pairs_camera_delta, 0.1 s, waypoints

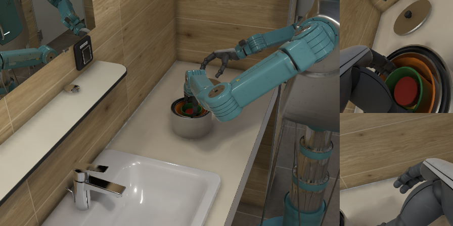R 171 -177 1901, -58 81 -7, -65 -40 64, 72, tips 15 3 124, 21 91 125, 4 91 125. L 88 -17 1790, 0 83 55, 18 54 -82, 78, tips 15 -2 125, 21 -96 127, 4 -94 125. Base. Camera 1960, -3 -83 -55

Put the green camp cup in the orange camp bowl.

R: position x=+1 y=+1 z=-1 rotation rx=-0.3 ry=-0.1 rz=+0.0 grip=-1 thumb thumb_x=+0 thumb_y=+0 thumb_z=+0 index index_x=+0 index_y=+0 index_z=+0 middle middle_x=+0 middle_y=+1 middle_z=+0 | L: position x=+0 y=+0 z=-1 rotation rx=+0.0 ry=-0.1 rz=+0.1 grip=+3 thumb thumb_x=+0 thumb_y=+2 thumb_z=+0 index index_x=+0 index_y=-2 index_z=+0 middle middle_x=+0 middle_y=-3 middle_z=+0 | base forward=+0 left=+0 turn_left=+0.0
